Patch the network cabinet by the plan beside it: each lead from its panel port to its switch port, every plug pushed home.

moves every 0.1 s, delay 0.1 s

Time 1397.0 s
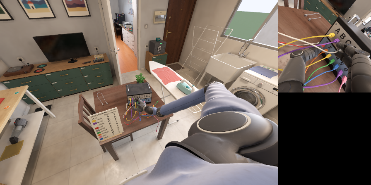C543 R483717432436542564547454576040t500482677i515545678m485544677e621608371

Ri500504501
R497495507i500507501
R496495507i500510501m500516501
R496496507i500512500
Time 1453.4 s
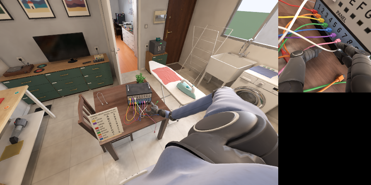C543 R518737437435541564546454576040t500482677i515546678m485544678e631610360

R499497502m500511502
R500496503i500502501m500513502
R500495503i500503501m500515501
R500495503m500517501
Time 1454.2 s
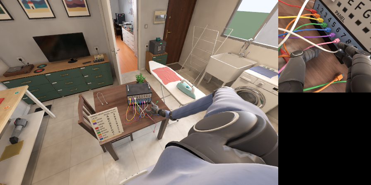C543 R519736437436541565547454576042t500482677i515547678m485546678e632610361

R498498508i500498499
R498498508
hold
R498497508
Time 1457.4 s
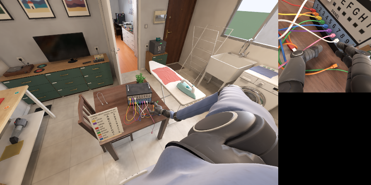C543 R528734433435541564546454576042t500482677i515547678m485547678e637605358

R500498499
hold
hold
hold
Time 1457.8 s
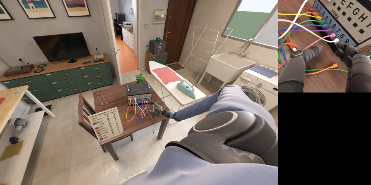C543 R528734433435541564546454576042t500482677i515547678m485547678e637605358

R489497502
R479496505
R479499503
R487503499500500500500
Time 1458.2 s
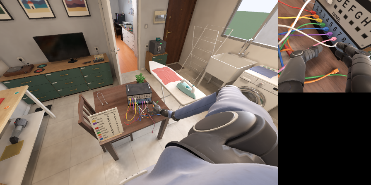C543 R522734435435541564546454576042t500482677i515547678m485547678e635607359

R490506497
R491506497
R494503500
R498499503e495502504
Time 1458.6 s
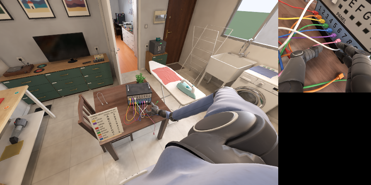C543 R518736435435541564546454576042t500483677i515547678m485547678e632610359

R499498504
R499498504
R498498504
R499497503
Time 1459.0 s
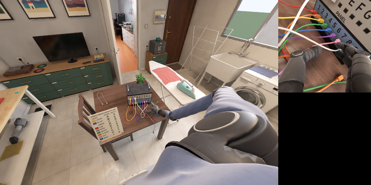C543 R518736437435541564546454576041t500482677i515545678m485547678e631610360

R499497504i500502500
R499498504i500505501
R499498505i500509501m500503500
R499498506i500513501m500505500
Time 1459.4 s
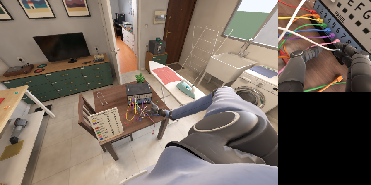C543 R518736438435541564546454576038t500482677i515542677m485544678e631610361

R499498506i500516501m500508500
R500499507i500519501m500511501
Ri500519500m500513501
R500497508
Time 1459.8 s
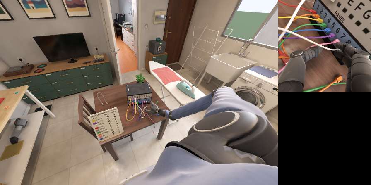C543 R518736439435541564546454576042t500482677i515545677m485548678e631610361

Ri500503501m500498500
R499495507i500504502m500495500
R498495506m500494500
R496496504
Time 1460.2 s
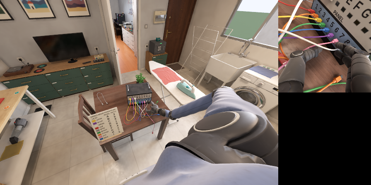C543 R518736439436541565547454575037t500482677i515540677m485543678e631610361

R495498503i500513502m500501500
R495500503i500517501m500506500
R497500503
R498500504
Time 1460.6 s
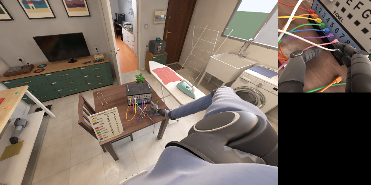C543 R518736439436540565547454575038t500482677i515542677m485544678e630611361

R500499505
hold
R499498506
R498497505
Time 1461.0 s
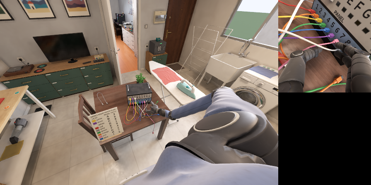C543 R518736439436540565547454575038t500482677i515542677m485544678e631611361

hold
hold
R499498497
R502497490
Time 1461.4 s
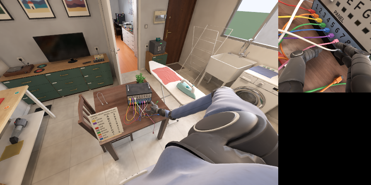C543 R518736439436541565547454575040t500482677i515544677m485546678e631611361

R509491489i500503501m500501500
R517486491i500497501m500499500
R522491492i500493500
R521498491i500496500e507493497
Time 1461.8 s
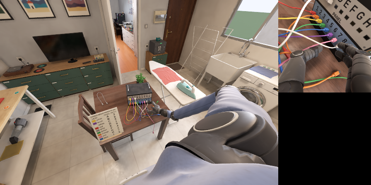C543 R524733435435541564546454576042t500482677i515548679m485547678e636606358

R513501493e502498499
R506500496
hold
hold
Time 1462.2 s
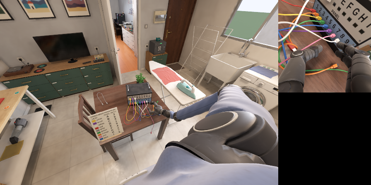C543 R528734433435541564546454576042t500482677i515546678m485547678e637605358

hold
hold
hold
hold
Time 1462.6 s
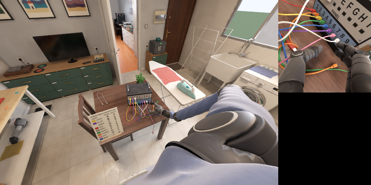C543 R528734433435541564546454576042t500482677i515546678m485547678e637605358

hold
hold
hold
hold
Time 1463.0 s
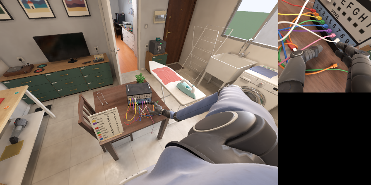C543 R528734433435541564546454576042t500482677i515546678m485547678e637605358

hold
hold
hold
hold
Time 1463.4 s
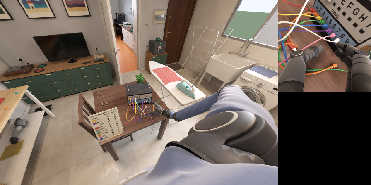C543 R528734433435541564546454576042t500482677i515546678m485547678e637605358

hold
hold
hold
hold
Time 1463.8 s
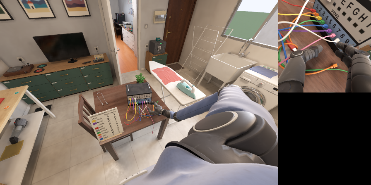C543 R528734433435541564546454576042t500482677i515546678m485547678e637605358

hold
hold
hold
hold
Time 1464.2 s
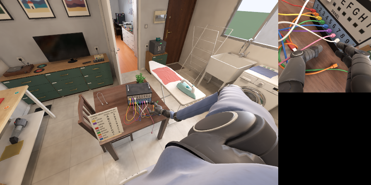C543 R528734433435541564546454576042t500482677i515546678m485547678e637605358

hold
hold
hold
hold
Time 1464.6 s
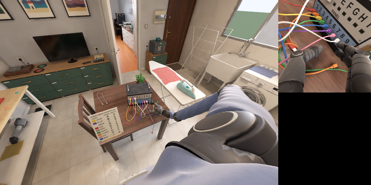C543 R528734433435541564546454576042t500482677i515546678m485547678e637605358

hold
R500489496
R500477492
R499464486
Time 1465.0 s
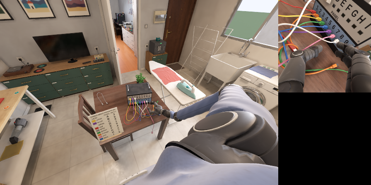C543 R528730432435541564546454576042t500482677i515546678m485547678e639601357

R497455480500499498500
R491453473499497495500
R484457468499495492500
R474466465498492488500
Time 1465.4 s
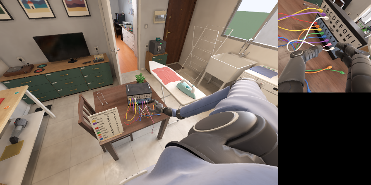C543 R525712421437546562541452578042t500482677i515546678m485547678e647587355

R466475467497490485500
R458482472496488483500e496486509
R454486477496486481500
R452488483495485481500
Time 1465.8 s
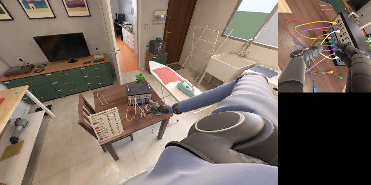C543 R508704409441563550516449584042t500482677i515546678m485547678e646581358

R451488487495484481500
R450487490494483482500
R449487491494483482500e455511538
R448487491493483482500
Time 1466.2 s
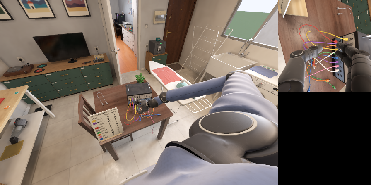C543 R488701404449580532484454587042t500482677i515546678m485547678e633585370

R446487493493482483500
R446488499493483484500
R445488505493483485500
R447489513493485487500e422502538
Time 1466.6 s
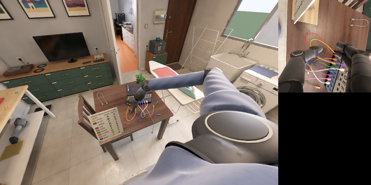C543 R467696402461591513453468582042t500482677i515546678m485547678e606590387

R452491519494488490500e429497531
R464496520496493494500e448498520
R478500518498497497500
R489501514
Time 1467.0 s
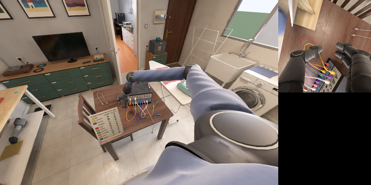C543 R453696410469595503441478578042t500482677i515546678m485547678e585590395

R494500509
R497500504
R498499500
hold
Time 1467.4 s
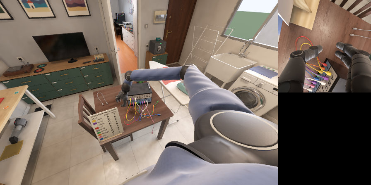C543 R451696413469595503441478578042t500482677i515546678m485547678e582590396

hold
Rt500490500i500492500m500492500
Rt500483501i500489502m500490502
Rt500475504i500481497m500481497
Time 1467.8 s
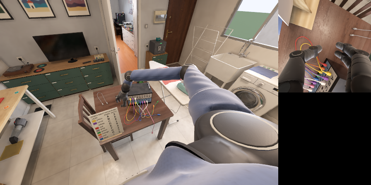C543 R451696413469595503441478578044t500474677i515541679m485541678e582590396

Rt500475502i500481496m500481496
Rt500475501i500481495m500481495
Rt500475499i500482494m500482494
Rt500476497i500483493m500483493
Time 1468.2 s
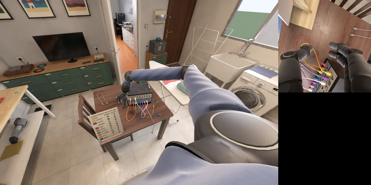C543 R451696413469595503441478578053t500443680i515518674m485519674e582590396

Rt500481497i500483492m500483492
Rt500486498i500484491m500484491
Rt500491500i500485491m500485491
Rt500493500i500485490m500485490
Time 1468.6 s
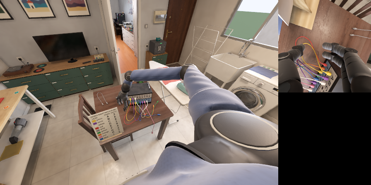C543 R451696413469595503441478578054t500422677i515498664m485499663e582590396

Rt500494499i500486489m500486489
R499499499500500499500t500496499i500487488m500487488
R499504498500500498500i500488488m500488488
R498510498500500497500t500501500i500489488m500489487
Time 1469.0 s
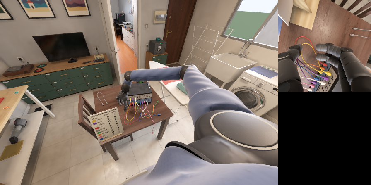C543 R451697413470595503441479578043t500417676i515482650m485483649e581590396

R498518498499500496500t500503500i500492489m500491488
R499523498499500495500i500495491m500494490
R498526497499500494500i500498493m500497492
R498526497499500493500i500499493m500499493e475509503
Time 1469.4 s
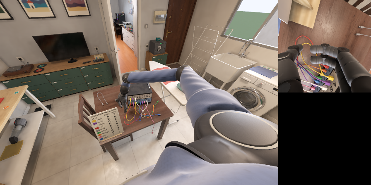C543 R450707413477597502439484578031t500420676i515474638m485474636e574595397

R498525497499500493500i500500494m500500494e474507503
R498525498499500494500t500501500i500500494m500500494
R498526497499500494500t500502500i500500494m500500494
R498526497499500494500t500503500i500500494m500500494
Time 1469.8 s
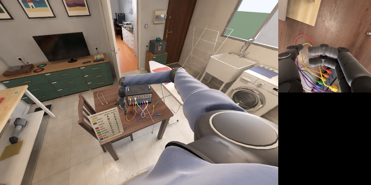C543 R450719412486599499438492578030t500421676i515474630m485473628e564599397

R498524498500500494500i500500494m500501494
R498525498500500493500t500499500i500500494m500501494
R498523498499500494500t500499500i500501494m500501494
R498519497499500495500i500501494
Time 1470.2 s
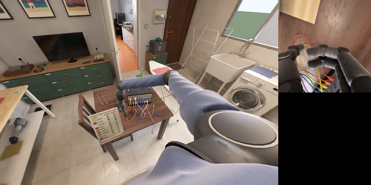C543 R449730412494600498437498578030t500421676i515474623m485474621e553604397

R499512498t500502500
R500506498501500498500
R500502499t500502500
R499500498
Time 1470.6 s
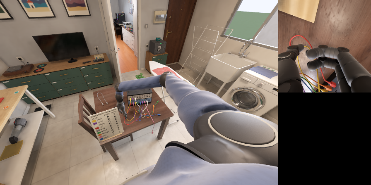C543 R450734412498600498437500578029t500423676i515475619m485475619e550606396

Rt500501500
R499499499
Re496498501
hold
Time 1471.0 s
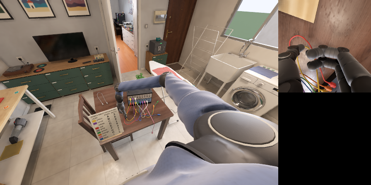C543 R449734412498600498437500578028t500424676i515475619m485475619e549605396

hold
hold
R501503495499500498500
R502508492499500497500
R502511490499500496500
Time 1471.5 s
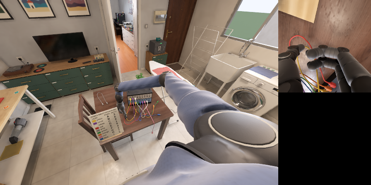C543 R449735411499600497437502578028t500424676i515475619m485475619e547606396

R503510492
R501509494500500498500
R501509497
R500508498
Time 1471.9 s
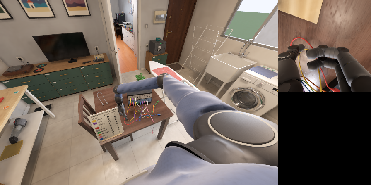C543 R450740408503600496438505578028t500424676i515475619m485475619e544609395

R500508499
R500504499
hold
hold
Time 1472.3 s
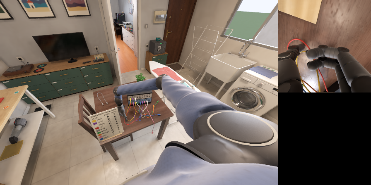C543 R451743408503600496438505578028t500424676i515475619m485475619e544610394

R500499498
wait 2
Rt500502499
Rt500500498
Rt500497497
Rt500501500
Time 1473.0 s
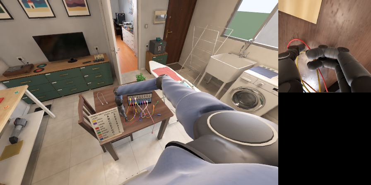C543 R451744408503600496438505578028t500424674i515475619m485475619e544610394

hold
hold
R498499500t500500501
R495499502
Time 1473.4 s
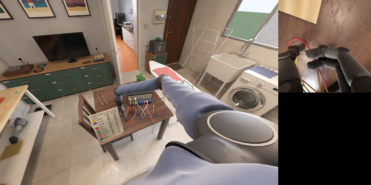C543 R450744408503600496438505578027t500425675i515475619m485475619e544610394

R491498506t500502500
R488498509501501500500
R485498511
R484498513502500500500
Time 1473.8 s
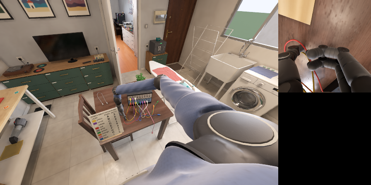C543 R446744412503600496438505578025t500427675i515475619m485475619e538610394

R484497515t500501500e480497500
R484497515503499501500t500503499e481496500
R484496515504499501500
R484495514505498502500
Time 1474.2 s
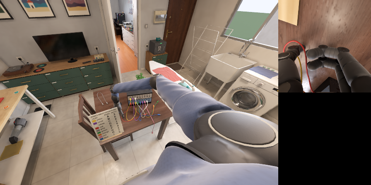C543 R439743419503600500437502578023t500429674i515475619m485475619e531609394

R485495514505498502500t500500501
R487496516505498502500t500498501
R485496516505498501500t500497501
R485495515505498501500
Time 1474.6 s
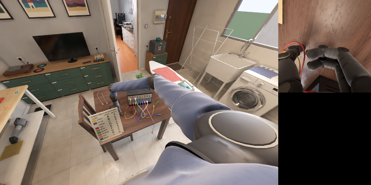C543 R433742426500600506435496576026t500426675i515475619m485475619e526608394

R485495516505498502500t500502500
R487495517505498502500t500502500
R487496516505498502500t500503500e489498499
R487496515505497502500t500500501e488496500
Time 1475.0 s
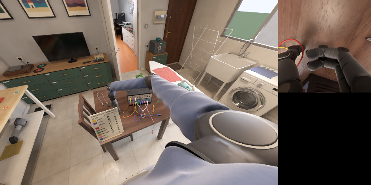C543 R427741434498599512433490573025t500427675i515475619m485475619e522607393

R487495516505497502500
R487496517505497502500
R487496517504497503500t500502499
R487496517504497503500t500500499
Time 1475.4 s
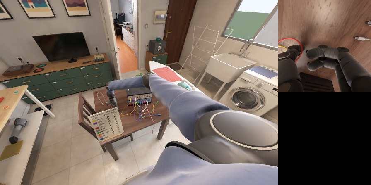C543 R422739442494598517430484569026t500426675i515475619m485475619e518605393

R486496516505497503500
R486495516505497502500t500501500
R489496515505497502500t500503501
R491496513504497502500
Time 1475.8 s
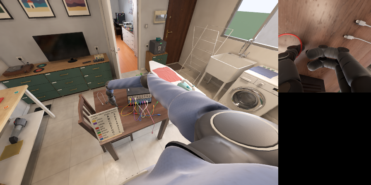C543 R416738449490597523427478565026t500426675i515475619m485475619e515605393

R494497508t500500501
R495498504502499501500
R498499501
hold
